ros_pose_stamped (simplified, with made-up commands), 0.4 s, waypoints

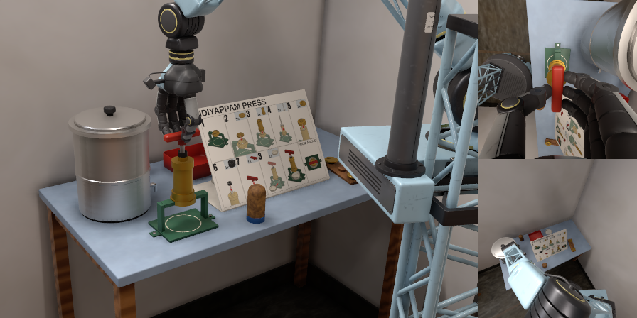R 410 558 272, 0 0 -100, 91 42 0, 15, tips 0 -20 175, 30 18 178, 0 18 178, -30 19 177. Camera -955 686 768, 90 -18 -38, -19 -98 3
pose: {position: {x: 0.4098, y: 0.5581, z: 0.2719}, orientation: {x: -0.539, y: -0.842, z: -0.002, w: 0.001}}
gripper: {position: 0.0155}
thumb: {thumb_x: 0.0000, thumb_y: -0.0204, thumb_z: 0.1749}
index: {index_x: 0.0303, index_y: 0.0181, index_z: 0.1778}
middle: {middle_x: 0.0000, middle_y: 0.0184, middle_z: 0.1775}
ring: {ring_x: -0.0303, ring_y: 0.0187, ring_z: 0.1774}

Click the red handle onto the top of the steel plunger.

pose: {position: {x: 0.4101, y: 0.5584, z: 0.2640}, orientation: {x: -0.539, y: -0.843, z: -0.001, w: 0.002}}
gripper: {position: 0.0004}
thumb: {thumb_x: 0.0000, thumb_y: 0.0077, thumb_z: 0.1609}
index: {index_x: 0.0303, index_y: 0.0013, index_z: 0.1710}
middle: {middle_x: 0.0000, middle_y: 0.0021, middle_z: 0.1713}
ring: {ring_x: -0.0303, ring_y: 0.0029, ring_z: 0.1715}
